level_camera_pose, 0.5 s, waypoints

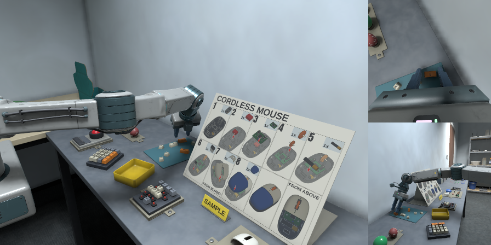R -12 462 1009, -17 86 48, 95 1 32, 42. Camera 505, 0 38 93, 100 1 0
R497615502483586548595501532042

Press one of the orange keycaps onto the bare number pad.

R497620502
